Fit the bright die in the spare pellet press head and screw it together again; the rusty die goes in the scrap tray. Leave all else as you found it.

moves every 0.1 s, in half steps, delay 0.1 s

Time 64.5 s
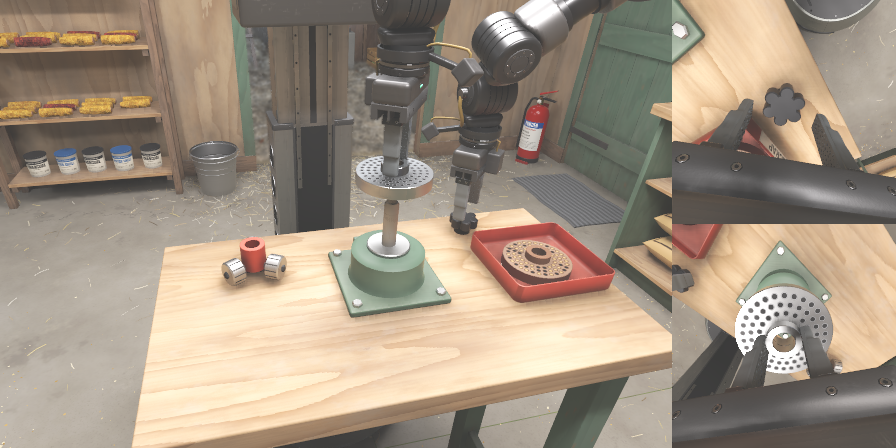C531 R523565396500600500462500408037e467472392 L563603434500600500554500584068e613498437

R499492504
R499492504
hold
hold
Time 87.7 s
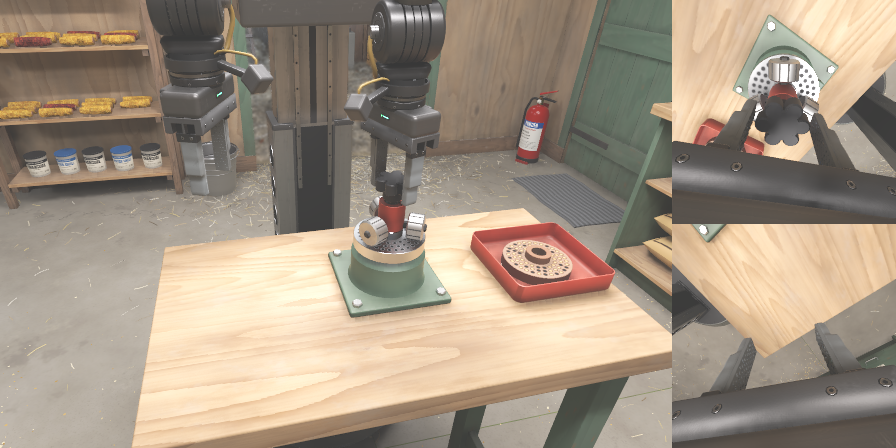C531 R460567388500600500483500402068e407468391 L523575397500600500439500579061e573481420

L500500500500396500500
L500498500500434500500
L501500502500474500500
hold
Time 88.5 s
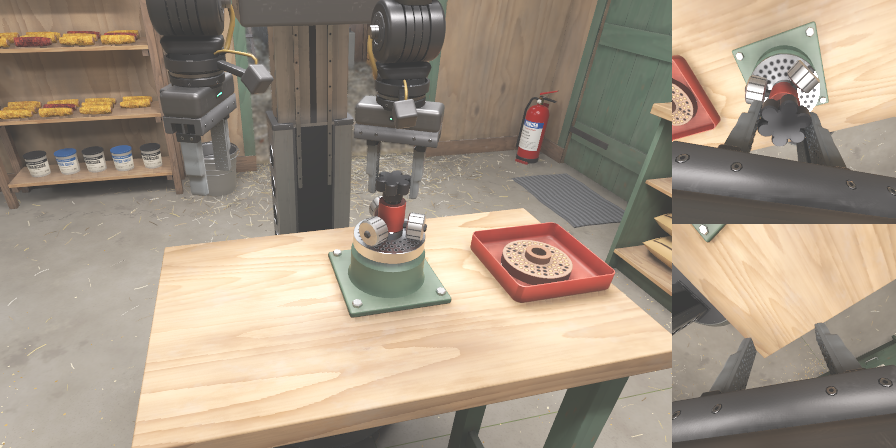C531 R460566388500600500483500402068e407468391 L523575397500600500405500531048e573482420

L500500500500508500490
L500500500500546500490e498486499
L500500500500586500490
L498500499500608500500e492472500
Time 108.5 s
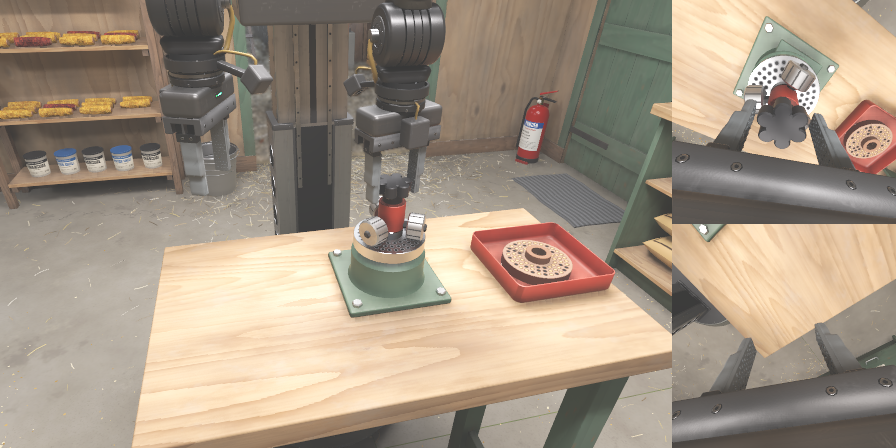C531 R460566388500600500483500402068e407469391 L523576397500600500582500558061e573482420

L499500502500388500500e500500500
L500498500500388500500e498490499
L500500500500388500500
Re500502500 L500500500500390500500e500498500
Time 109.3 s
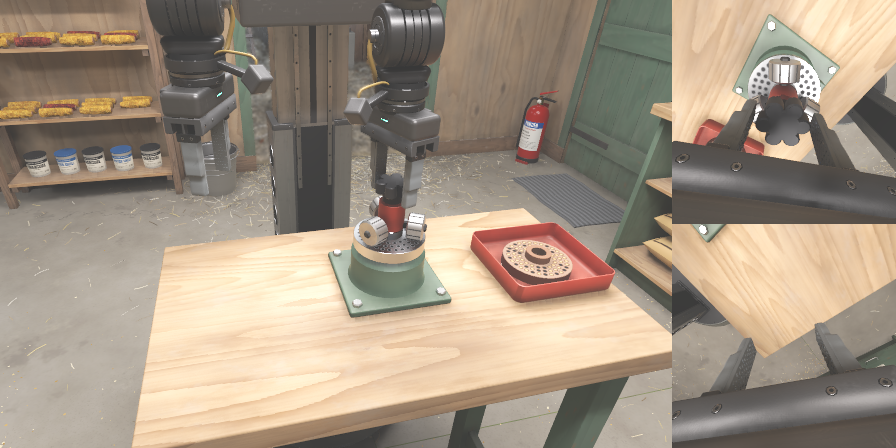C531 R460567388500600500483500402068e407469391 L523576397500600500439500579061e573482420

L501500502502396501500
L500500500500434500500e502504499
hold
hold
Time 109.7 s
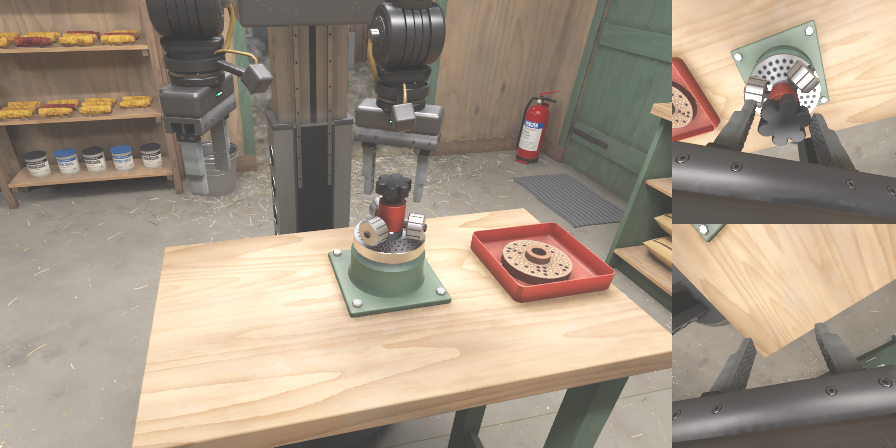C531 R460566388500600500483500402068e407469391 L523576397500600500405500531061e573483420

L499500502500500500460
L499500502500500500460
L500500500500500500460
L502500501500502500460
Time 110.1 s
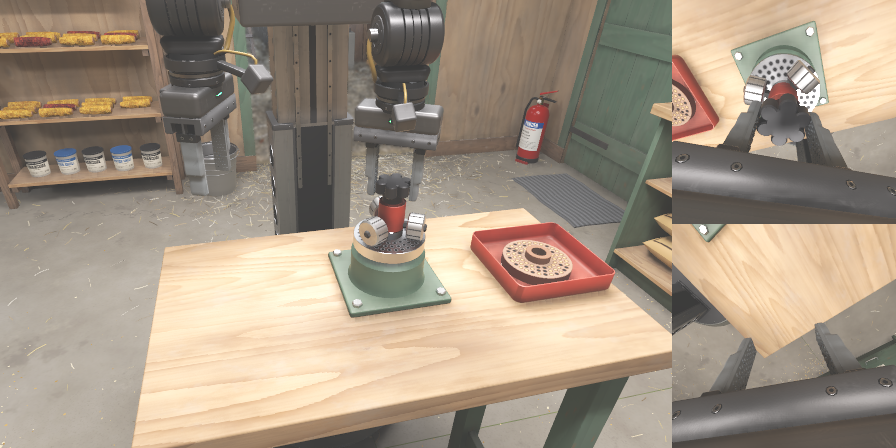C531 R460567388500600500483500402068e407469391 L523576397500600500405500531048e573482420

L500500500499502502490
L500500500499500502490
L500500500499506502490
L498500499500544500500
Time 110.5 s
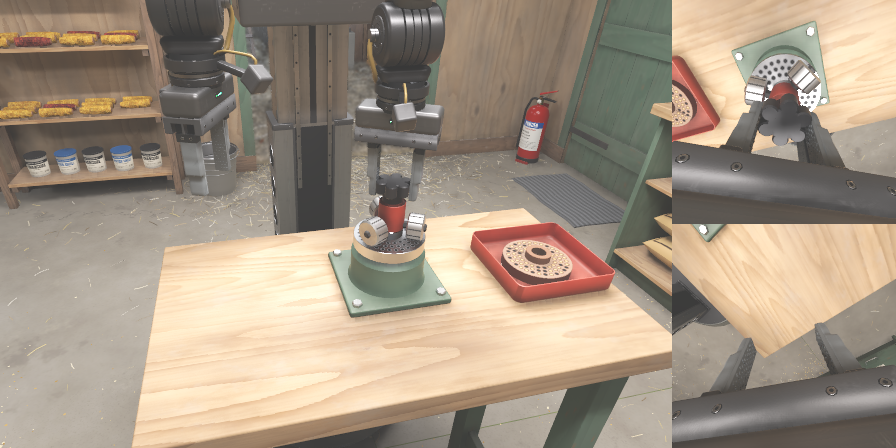C531 R460567388500600500483500402068e407469391 L523576397500600500405500531047e573482420

L498500499500584500500
L498500499500606500500e492472500
L498500499500610500500
L498500501500610500500
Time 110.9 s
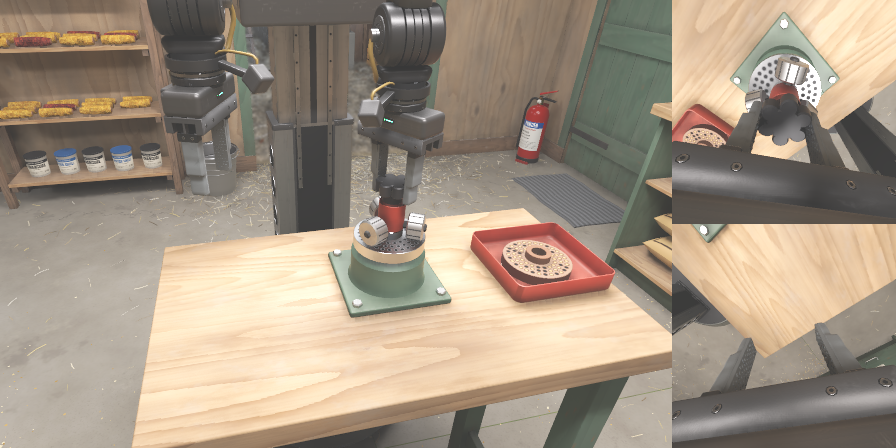C531 R460566388500600500483500402068e407469391 L523576397500600500439500579047e572479420

L498500501500610500500e481468501
L498500501500608500500
L495500503500610500500
L497500503500610500500
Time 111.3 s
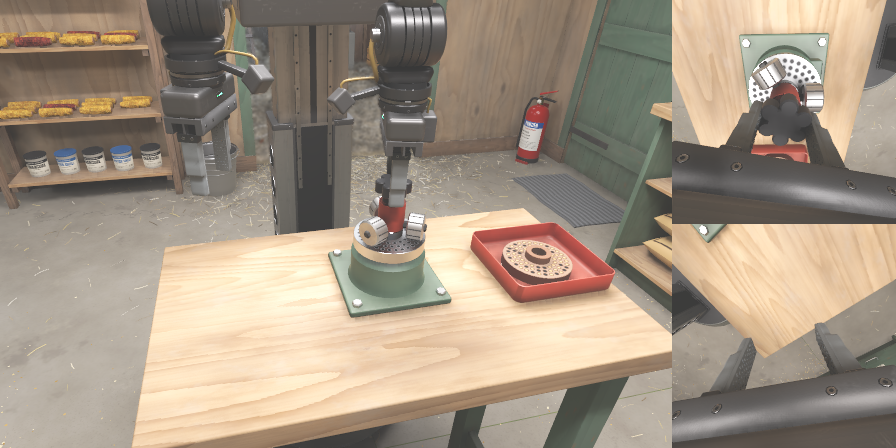C531 R460567388500600500483500402068e407469391 L523576396499600500512500599047e569473420

L497500503500610500500
L497500505500610500500e489488501
L497500505498608499500e498502499
L497500505498608499500e498502499
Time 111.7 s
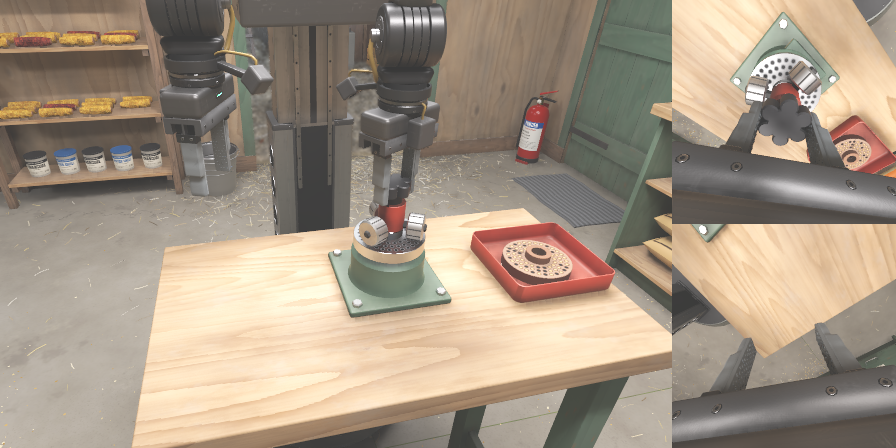C531 R460567388500600500483500402068e407469391 L523576396499600500580500561047e567469421

L498500506498608499500e498502499
L498500506498610499500e498500499
L500500506498610499500e500500500
L500500506498610499500e500500500
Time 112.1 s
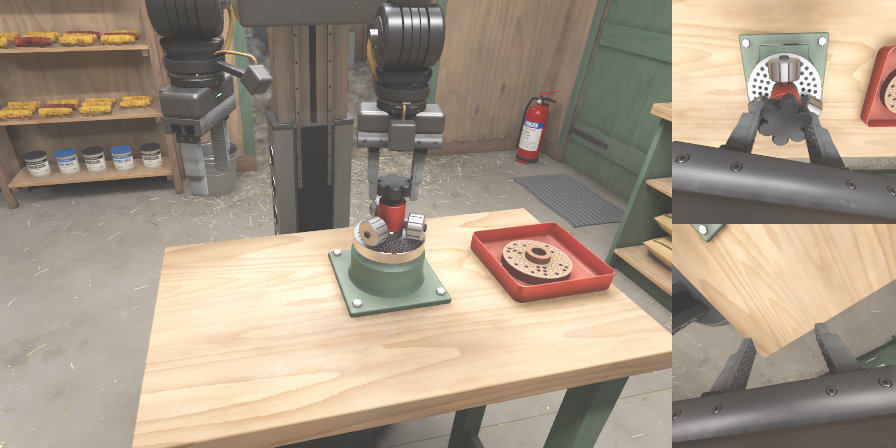C531 R460567388500600500483500402068e407468391 L523576396499600501599501486047e566469421

L500500506498610499500e500502500
L502500507498608499500e506506500
L502500507498606499500
L503500505498594499500e506504500
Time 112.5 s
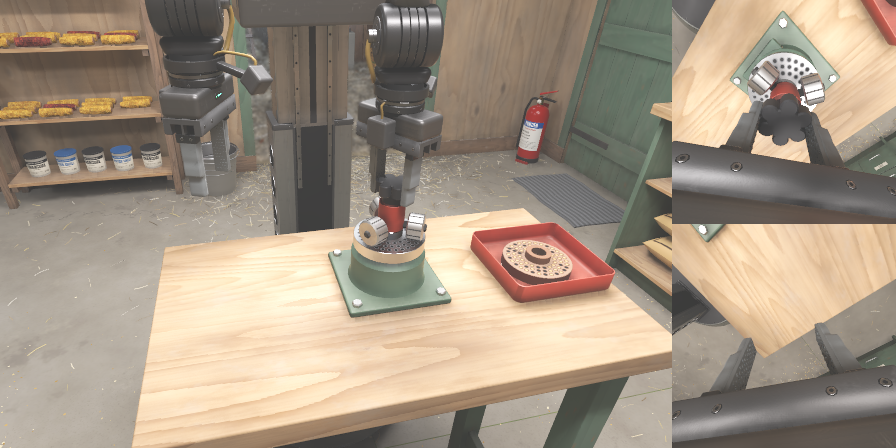C531 R460567388500600500483500402068e407469391 L522576396499600501561501420047e566469421

L503498505498580499500
L503498505498562499500
L503498503498546499500e502498501
L505498503498528499500
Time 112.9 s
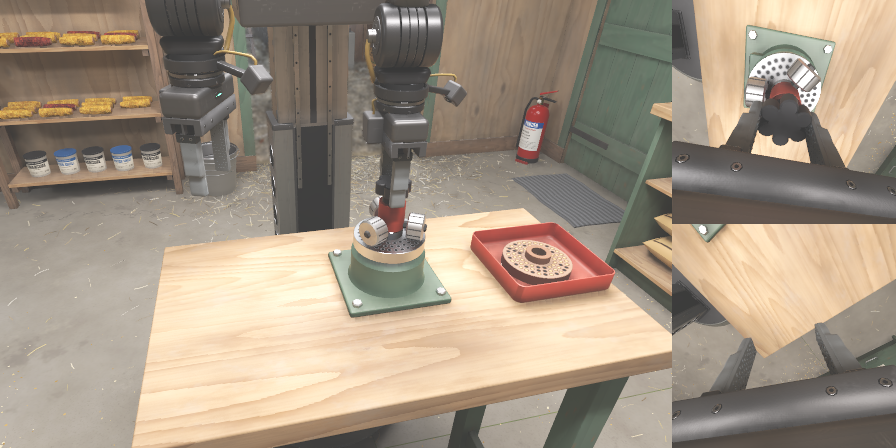C531 R460567388500600500483500402068e407469391 L522576397499600501512501401047e566469421

hold
hold
L503498503500516500500
L503498503500524500500
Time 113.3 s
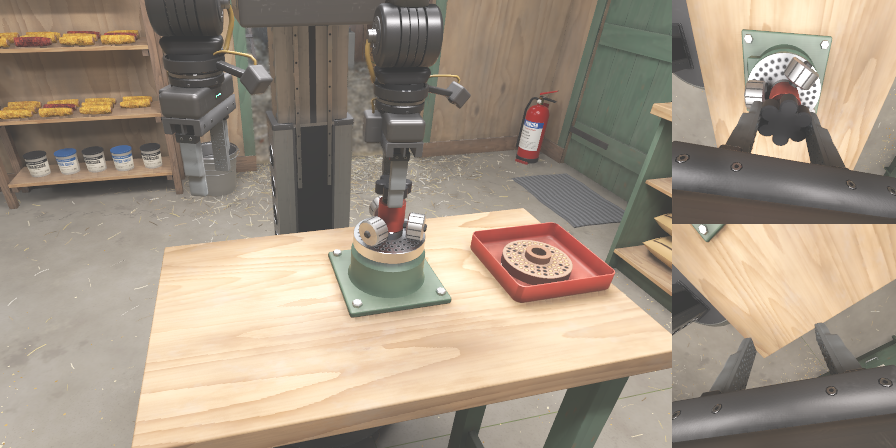C531 R460567388500600500483500402068e407469391 L522576397499600500505500400047e566469421

L503498503500520500500
hold
hold
L505498503500508500521
hold
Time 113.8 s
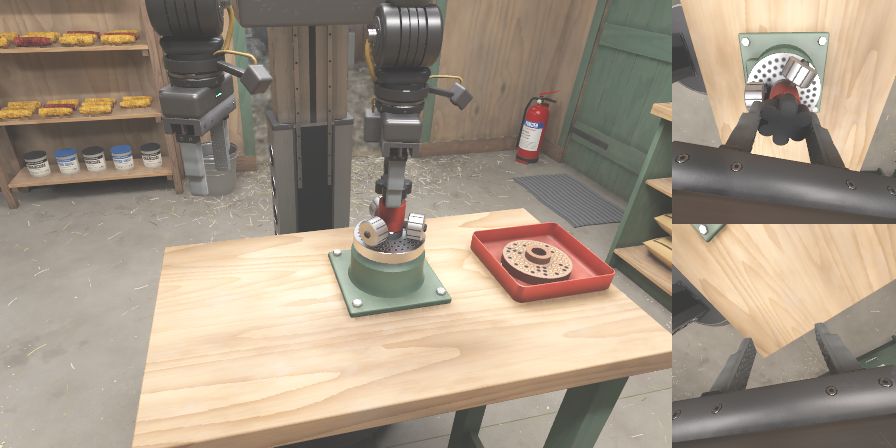C531 R460567388500600500483500402068e407469391 L522576397499600500498500400048e566469421

hold
hold
L500498500
L500482500
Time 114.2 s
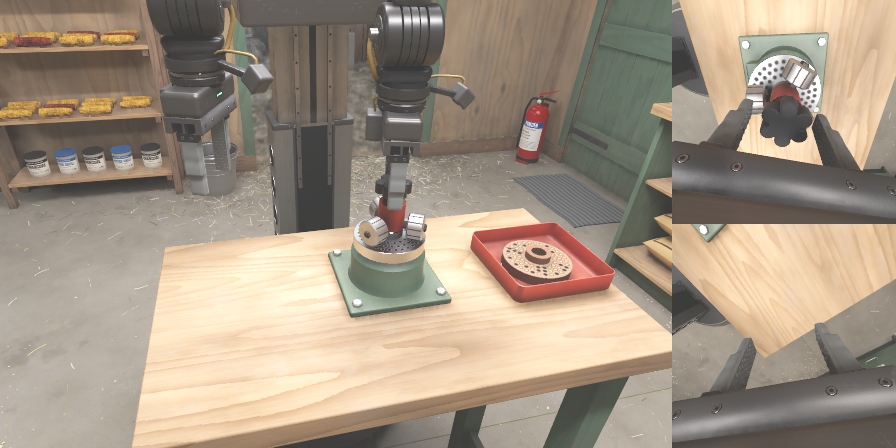C531 R460566388500600500483500402068e407469391 L523576397499600500495500400069e566469421

L502460501
L511434507
L525420517
L551430534
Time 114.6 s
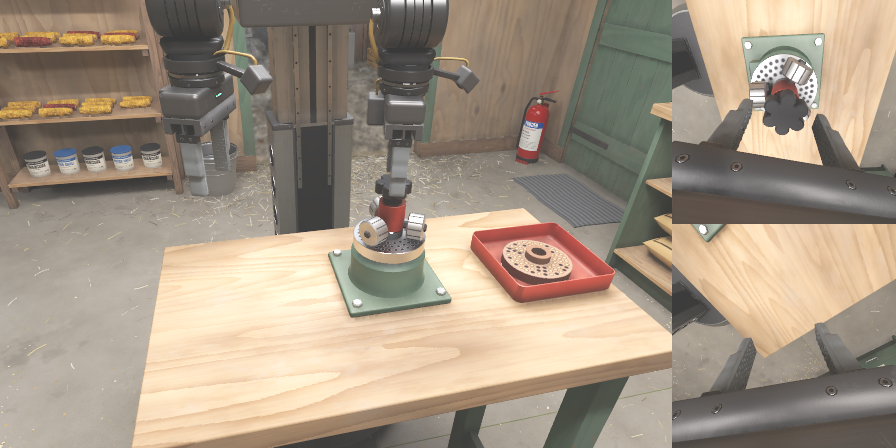C531 R460567388500600500483500402068e407469391 L523569397499600500494500400069e568463422

L574452548
L585468553
L582474548
L566480542
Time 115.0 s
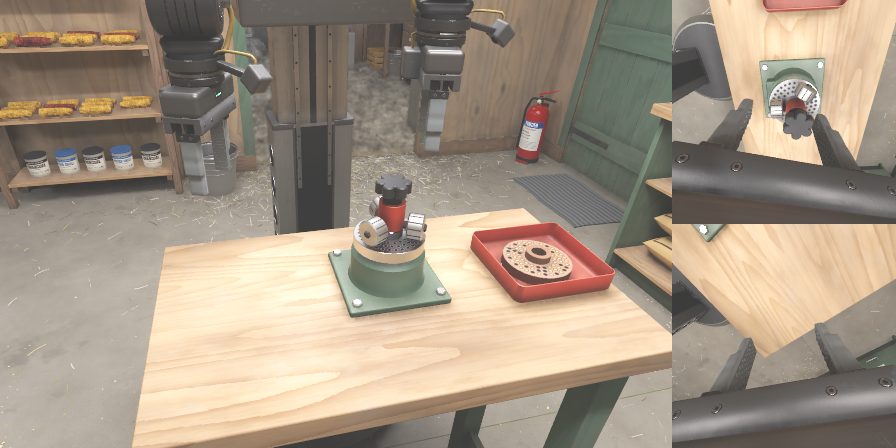C531 R460566388500600500483500402068e407469391 L537557406499600500494500400069e584452428

L544486530501500498500
L523492516
hold
hold
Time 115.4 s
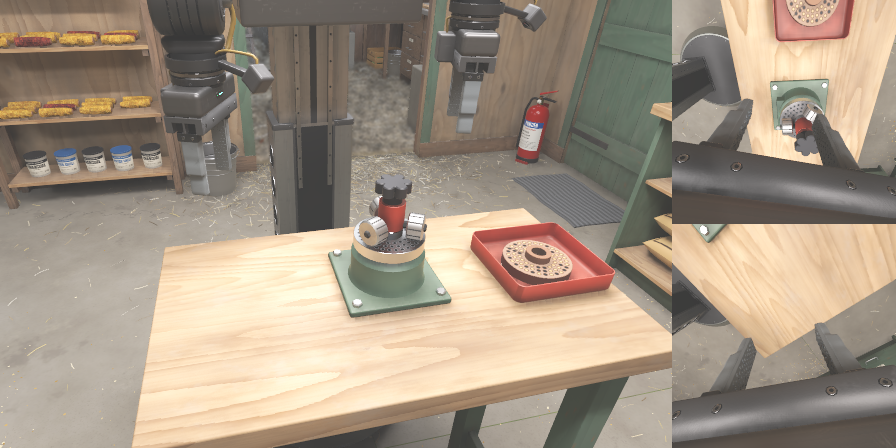C531 R460566388500600500483500402068e407469391 L547554413500600500494500400069e594449433

hold
hold
hold
hold
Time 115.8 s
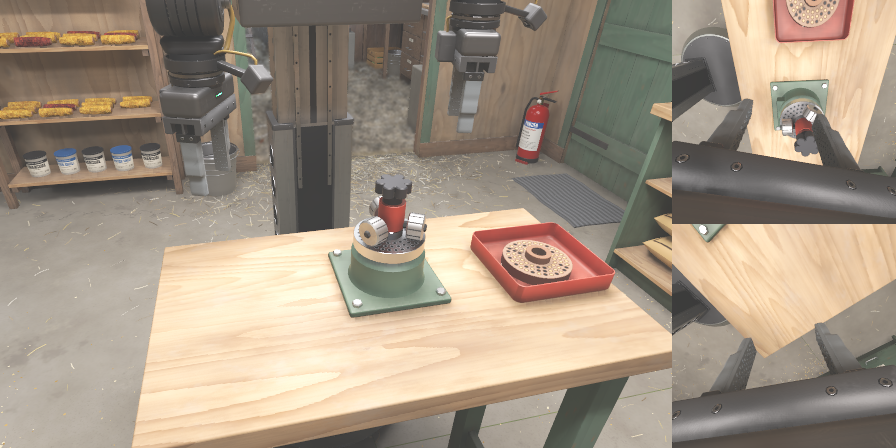C531 R460567388500600500483500402068e407469391 L547554412500600500494500400069e594449433

hold
hold
hold
hold
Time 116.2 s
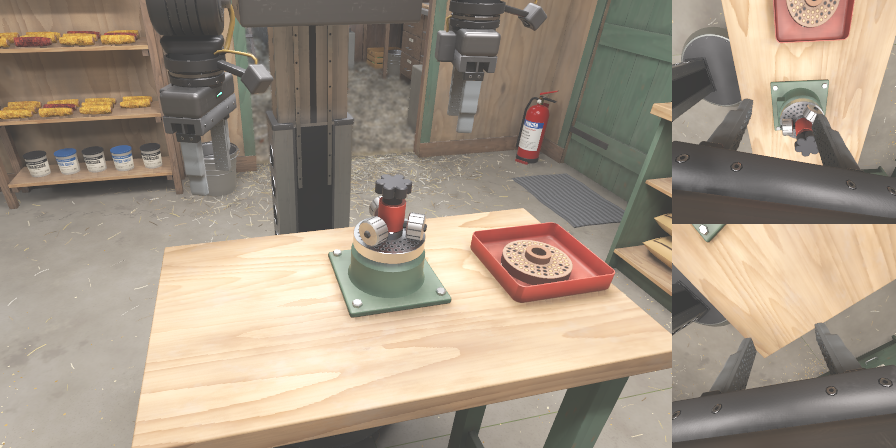C531 R460566388500600500483500402068e407469391 L547554412500600500494500400069e594449433

hold
hold
hold
hold
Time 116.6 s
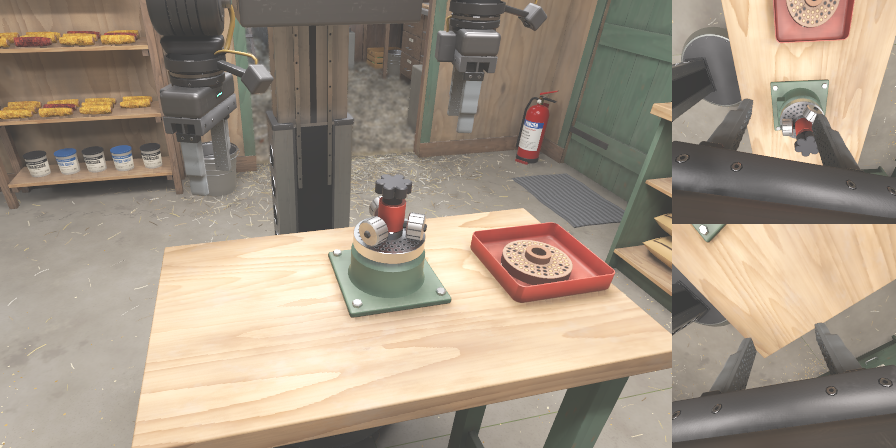C531 R460566388500600500483500402068e407469391 L547554412500600500494500400069e594449433

done
